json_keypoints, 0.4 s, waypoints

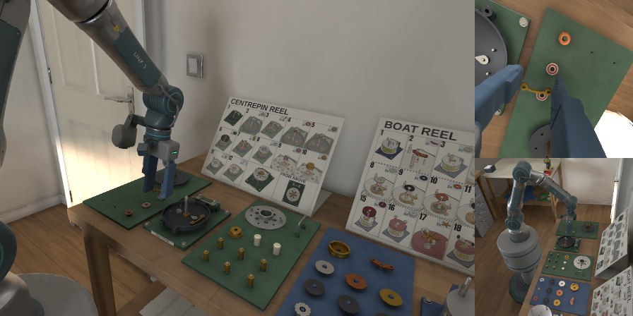R 339 -283 58, -1 17 -98, 75 65 11, 46. Base. Camera -368 -244 431, 86 -35 -37, -35 -93 7
{"arm": {"points": [340.3, -304.0, 176.6, 314.5, -304.7, 54.9, 364.3, -261.8, 62.0]}, "base": [0.0, 0.0, 0.000]}

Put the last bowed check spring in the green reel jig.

{"arm": {"points": [312.0, -317.9, 176.7, 290.5, -330.9, 55.0, 310.9, -270.4, 61.9]}, "base": [0.0, 0.1, 0.000]}
